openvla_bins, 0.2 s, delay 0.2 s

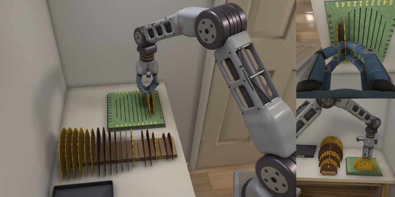R -4 -40 1223, 1 81 58, -99 7 -8, 0, tips 18 -7 146, 18 6 146, -18 6 146, -18 -6 146. Base. Camera 854, 0 -77 -64

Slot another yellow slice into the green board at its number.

130 131 127 133 127 130 0 128 128 128 128 128 128 128 128 128 128 128 128 128 128 128
